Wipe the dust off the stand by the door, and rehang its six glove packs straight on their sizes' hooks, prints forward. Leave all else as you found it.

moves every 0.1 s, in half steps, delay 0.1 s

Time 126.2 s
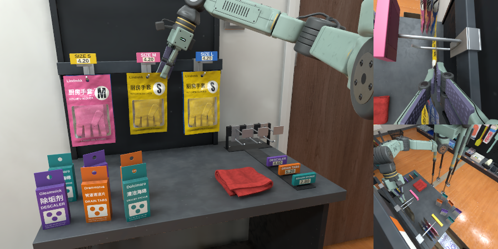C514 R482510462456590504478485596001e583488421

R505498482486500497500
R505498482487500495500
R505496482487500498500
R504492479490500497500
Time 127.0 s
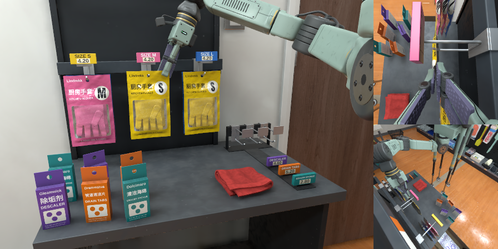C514 R484508454459591491478499597001e583487421

R524498420e552498490
R542498429e557506489
R560500452e564512485
R583500486e571512480
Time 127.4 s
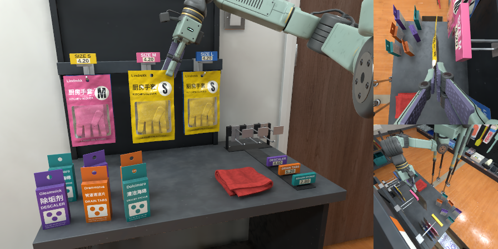C514 R489507440459591492478499597001e593488419

R599500512e575518475
R611500524e578520470
R610500526e569520470
R610500526e566516466
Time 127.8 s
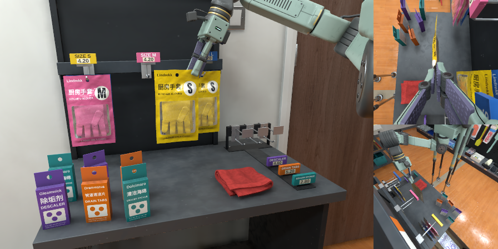C514 R509507440458590491478499597001e609491414

R600500528
R573500541
R537502555
R504502563
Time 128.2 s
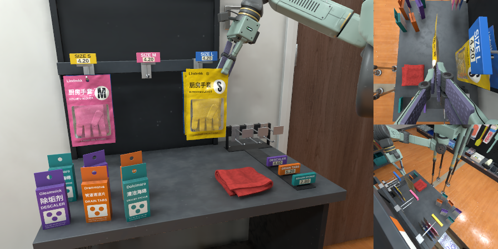C514 R529507446458590491477500597001e621495408

R486502564501498498500
R482500554501496498500
R486500540500496500500
R493500519502498501500
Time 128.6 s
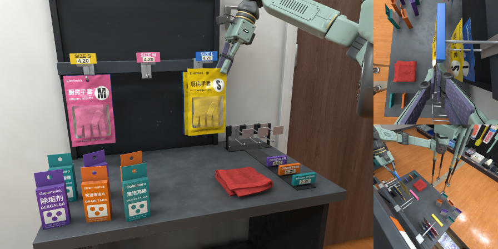C514 R529507459459591489475501597001e613494412

hold
hold
hold
R498500508
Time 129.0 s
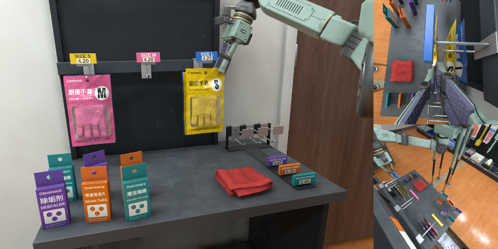C514 R528507462459591489475500597001e611493413

R497500514e492492503
R495502513500502500500
R496504512
R496506512
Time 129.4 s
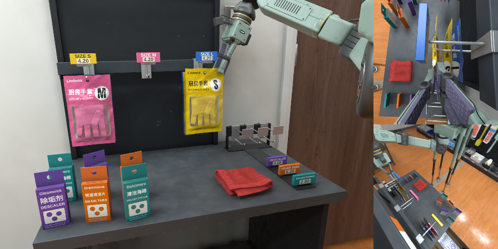C514 R527508464459591489475500597001e610492413

R499506511500502500500
R498506508
R498504508
R499504506500502500500
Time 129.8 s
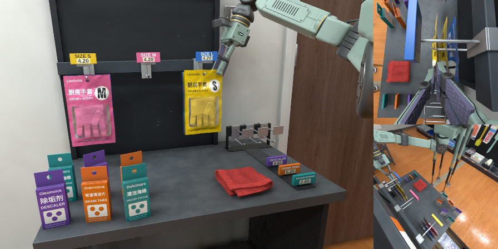C514 R527509466459591490476500597001e609493414

R498504504500502500510
R499504502500502500504
R502500501
R508486502504500502500
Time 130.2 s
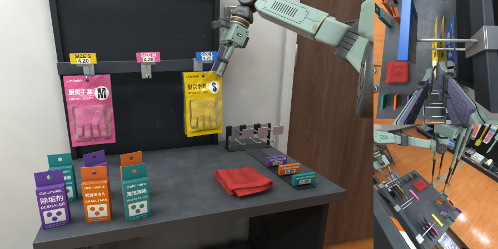C514 R527510467459591490477500597012e608493414

R513468505507500504500
R521448508510500503500
R522436513513500502504e504462491
R512434515510500503500e494458495
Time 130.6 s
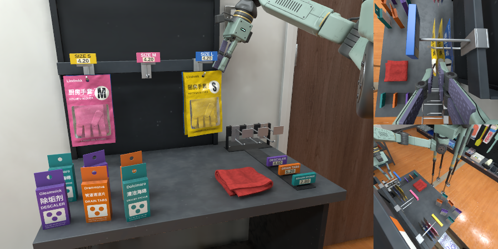C514 R529503468458590495477495597010e610491413

R494442513506500501500
R457464501
R426486487502500501500
R405498479e453490517
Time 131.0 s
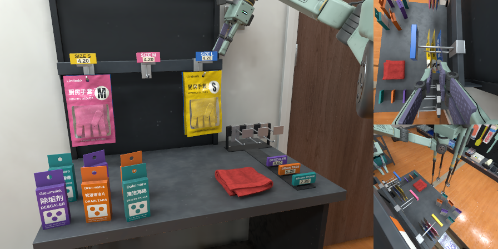C514 R527492470457590499477490597014e605483413

R394500476e444486517
R390500474e438486516
R390500474e432488515
R394500476e428488513
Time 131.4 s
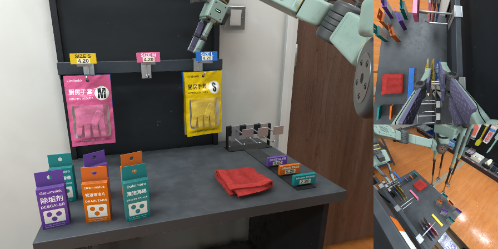C514 R505491465457590499477490597014e594481417

R398500476e430488510
R424500482
R450500488
R464500491
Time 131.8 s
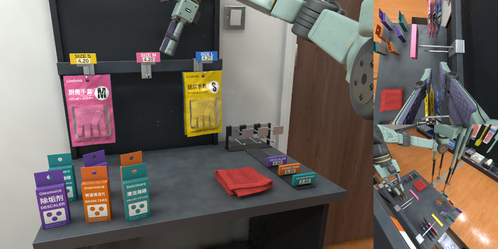C514 R485491460457590499477490597014e579478419

R464500491
R464500491
R460500491
R436500486
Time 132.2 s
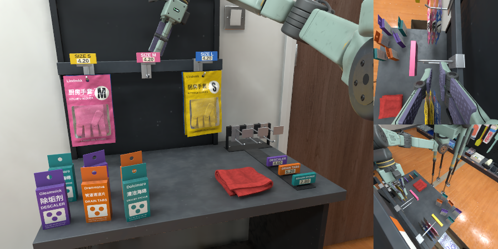C514 R477491458457590500477490597014e573478419

R406502477e420488494
R402508473498500499500e416488489
R413514472496500498500e423496488
R443516480496500500500e450504493
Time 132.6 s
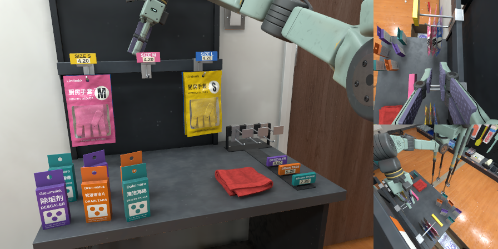C514 R459492454457590498477491597014e558476418

R469514486496500500500
R480510490496500500500
R483510489496500500500
R481512488496500500500
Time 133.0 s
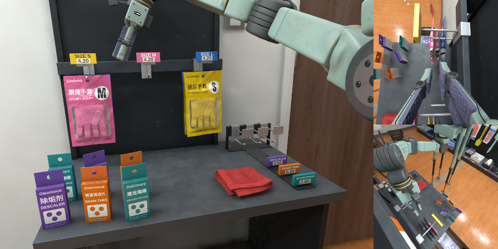C514 R450495450458591495477495597014e549477416

R480514490496500498500
R477518488495500497500
R476520486494500499500
R485514490
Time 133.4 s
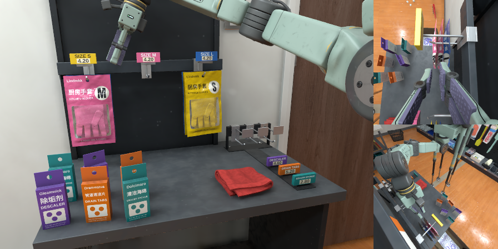C514 R446498448459591492477498597014e545478416

hold
hold
hold
R495512502
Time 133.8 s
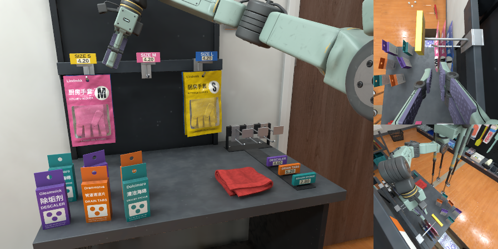C514 R444500447459591491477500597014e544480416

R487524503
R484534501498500499500
R483536498
R484534496e495512502
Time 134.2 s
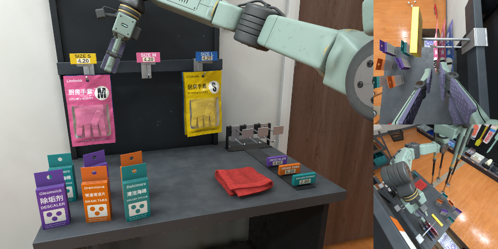C514 R442504447459591490477500597014e542482416

R487528495e499508502
R492516498
R497506501
hold
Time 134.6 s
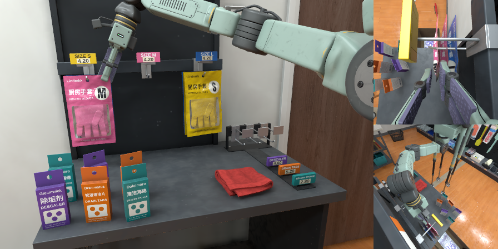C514 R439510446459591490477500597014e541484416

R500500500500500500486
hold
hold
hold
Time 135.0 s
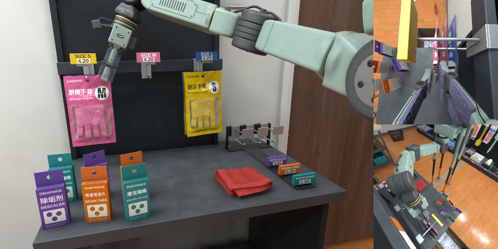C514 R439510446459591490477500597009e541484416

hold
hold
hold
hold
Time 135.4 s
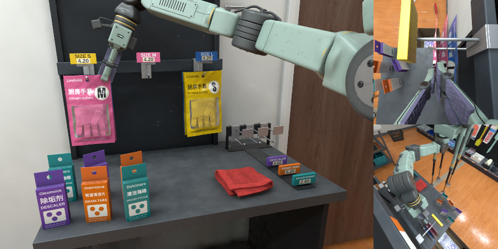C514 R439510446459591490477500597001e541484416

R501498498
R504494493
R505488482
R506488474
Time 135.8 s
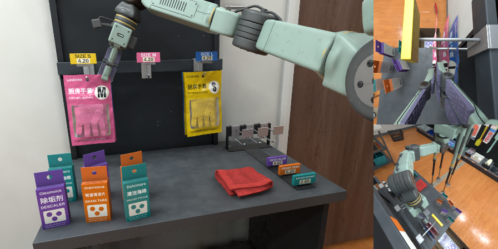C514 R439509445459591490477500597001e542484416

R509490464
R516494441
R526496421e555496512
R543498432e568496512
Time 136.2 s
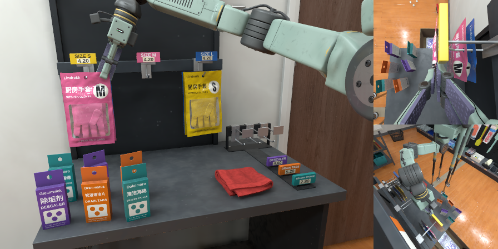C514 R442508435459591491477500597001e547484418

R562500457
R584500489
R601500513
R608498525e597510504
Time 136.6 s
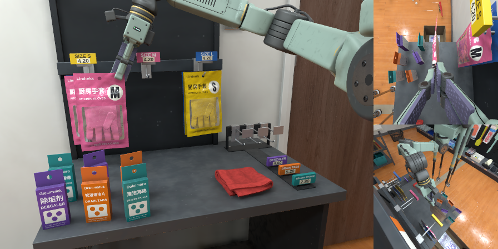C514 R457508428459591491477500597001e563484421

R609500528
R607500527
R599500530
R571498540
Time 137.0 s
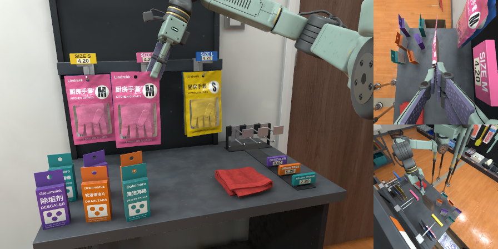C514 R480508433459591490477500597001e584487421

R536500554e518500496
R504500563
R487500565
R484500555502498501500
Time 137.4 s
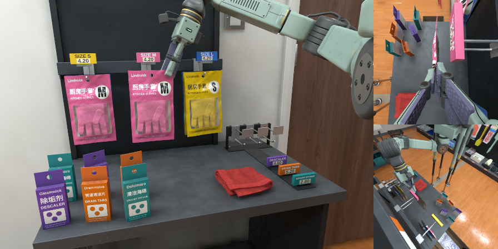C514 R486507445459591489477501597001e589489420

R487500538502496501500
R495500520502496501500
hold
R500500500
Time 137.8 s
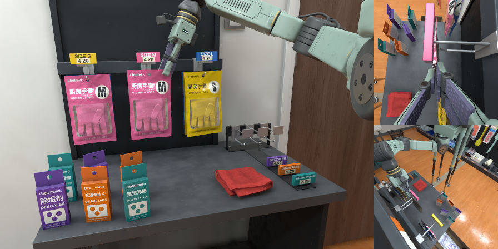C514 R484508452459591489474500597001e583489421

hold
R499500502
R498500508
R495502513500502500500
R496504516
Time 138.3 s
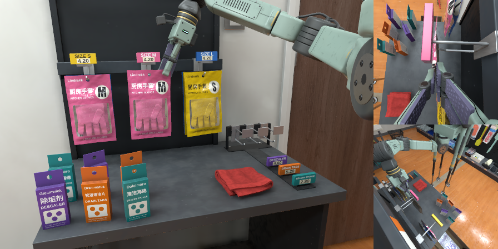C514 R484508452459591489474500597001e582489421

R496508516500502500500
R495508518500502500500
R495506520
R495504524502502501500
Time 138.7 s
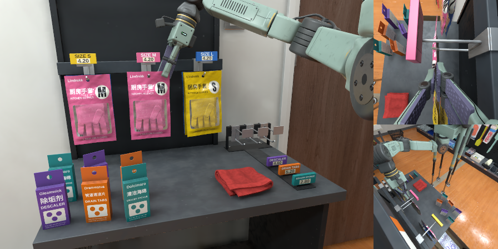C514 R483509456459591490476500597001e580489422

R495502527504504502500
R495502522508502502500
R495500518512500504500e511494496
R496500516513500505500
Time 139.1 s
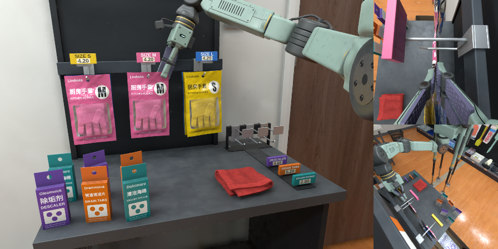C514 R482510461459591493477497597001e578489422

R496500516513500505500
R497502514512500504500
R496502512510500503510
R499500506506500501504
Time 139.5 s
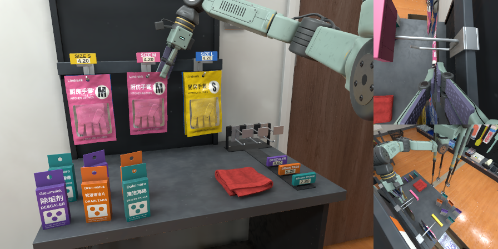C514 R481510464456590501477487597001e580489421

R502498501
R507488499
R513474497
R520456496
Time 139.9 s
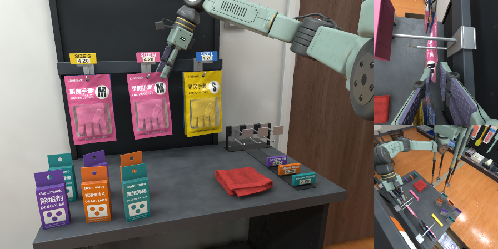C514 R482509465456590504477485596016e581488421

R526444493498500499500
R525436486495500497504
R513438479492500498500e494460490
R485454477494500499500
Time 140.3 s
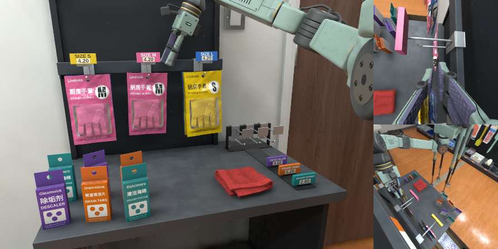C514 R486498463456590502477486596010e582483420

R457474478
R428492479498500499500
R408498478
R400502476
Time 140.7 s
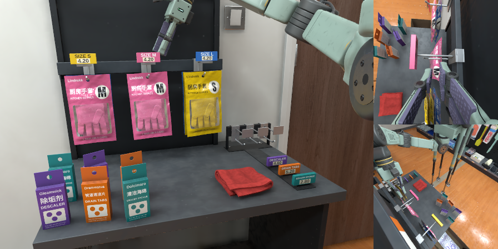C514 R476491458457590499477490597014e569478419

R406504477e424486491
R432504484
R462504492
R477506497
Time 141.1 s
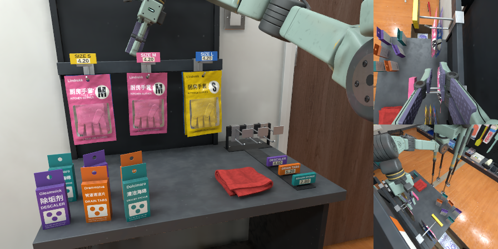C514 R459492454457590499477490597014e558476418

R478508495498500499500
R474508494
R474510494
R463518493499500502500
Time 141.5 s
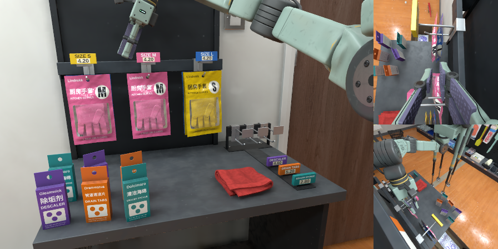C514 R454493453457590498477491597014e553476417

R454528490497500501500
R456528489496500500500
R470522494
R486512497
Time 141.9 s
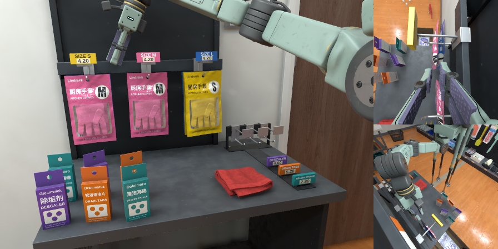C514 R445498451457590496477493597014e545479416

hold
hold
hold
hold
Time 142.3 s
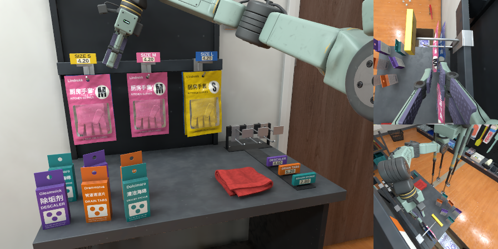C514 R443500451457590496477493597014e544480416

hold
hold
hold
hold
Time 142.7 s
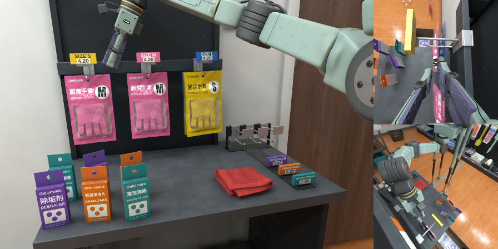C514 R443500451457590496477493597014e544480416

hold
hold
hold
hold
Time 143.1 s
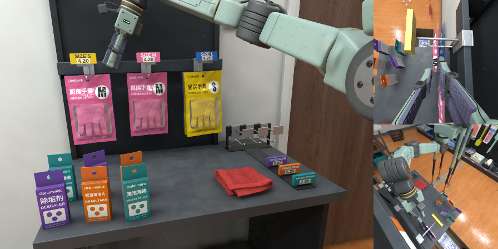C514 R443500451457590496477493597014e544480416

R496512500498500499500
R488524501496500498500
R482534500495500497500
R480538499494500499500
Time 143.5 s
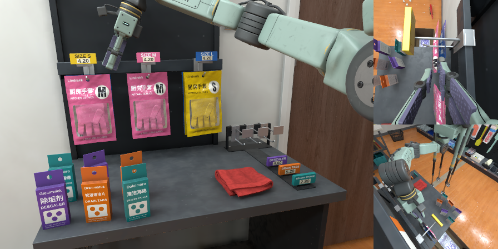C514 R442502451458590495477494597014e542481416

R484534501496500500500e489512499
R488528501496502500500
R491516500
hold
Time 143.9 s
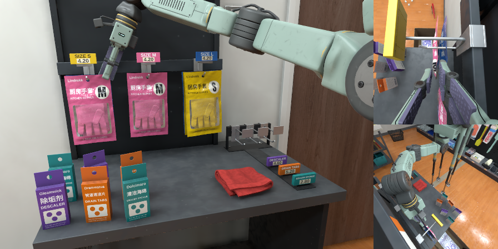C514 R439509451458591492478498597014e539484415

hold
R502498501500500500486
hold
hold
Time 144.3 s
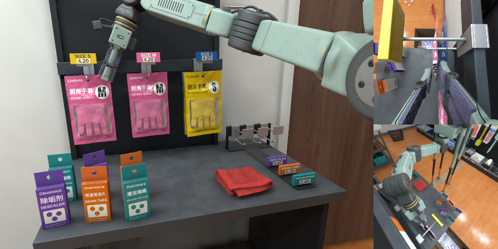C514 R438510451458590492478499598010e539484415

hold
hold
hold
R499500497
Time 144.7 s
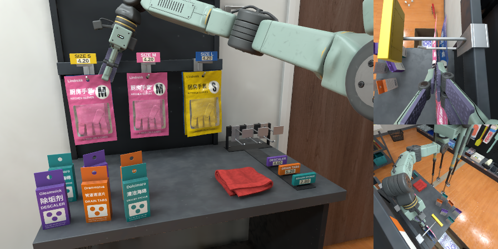C514 R438510451458590492478499598001e539484415

R503498486
R505494476498500499500
R507490472
R508490471
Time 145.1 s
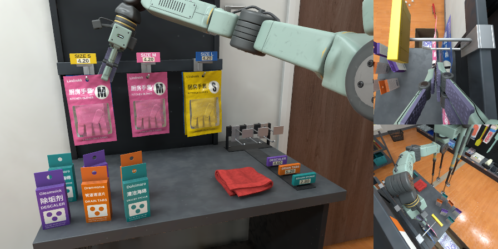C514 R439510448459591491478499598001e540484416

R509490469
R510490462
R517496439498498499500e536496509
R524498420e548496511
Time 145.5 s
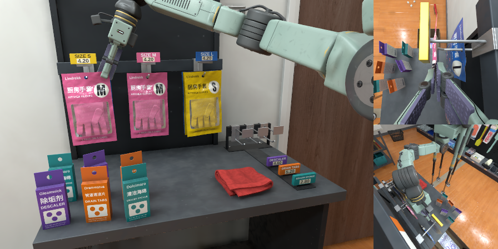C514 R441507441459591491478499598001e545484417

R542498429e561498513
R560498456
R584500489
R601500513
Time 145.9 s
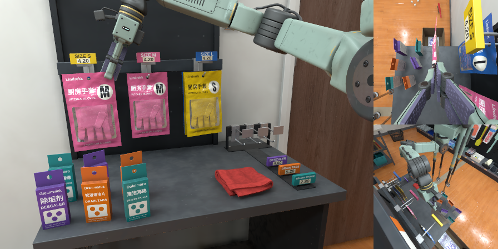C514 R449507427459591492478499597001e558484420

R608500525e597510504
R609500528
R607500527
R599500530
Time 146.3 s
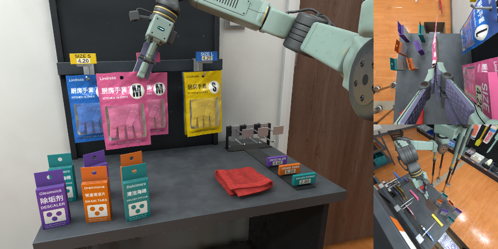C514 R471507431458590491478500597001e579487421

R573500541
R537500555e517504497
R505500565e486492502
R487500565500498500500
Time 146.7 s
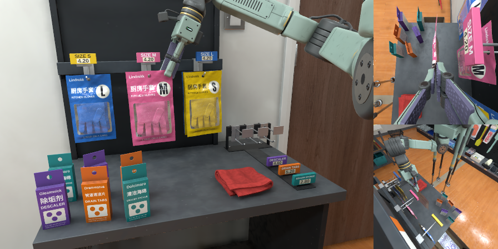C514 R487507439459590490477500597001e590490420

R482500554502496501500
R488500537502496501500
R495500520
hold
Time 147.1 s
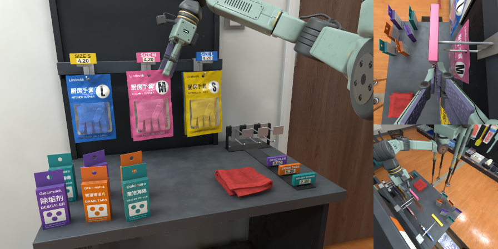C514 R484507451459591489475500597001e583489421

hold
hold
hold
hold
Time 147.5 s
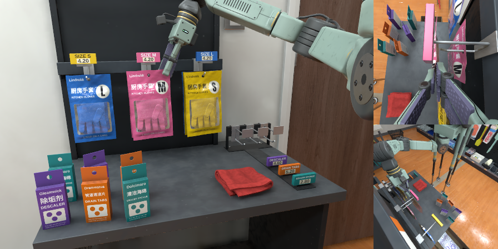C514 R484507452459591489475500597001e583489421

hold
hold
hold
hold
